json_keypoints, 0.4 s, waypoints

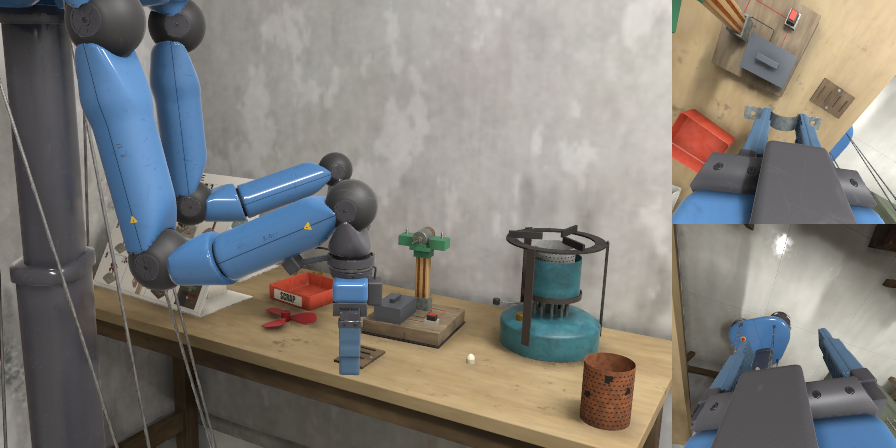R 444 -293 210, 0 0 -100, 0 -100 0, 94. L 448 294 169, 23 2 -97, -16 -99 -6, 38. Base. Camera 464 -1361 666, -4 97 -24, 100 4 0
{"right": {"points": [444.0, -292.9, 329.9, 444.3, -236.0, 209.9, 444.2, -350.0, 210.0]}, "left": {"points": [420.5, 291.5, 285.7, 443.4, 265.3, 167.3, 452.5, 322.4, 170.6]}, "base": [0.0, 0.0, 0.000]}

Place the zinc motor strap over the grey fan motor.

{"right": {"points": [443.8, -293.0, 329.9, 444.1, -236.1, 209.9, 444.1, -350.1, 209.9]}, "left": {"points": [449.5, 312.6, 361.4, 496.7, 302.9, 248.7, 477.1, 348.7, 247.6]}}
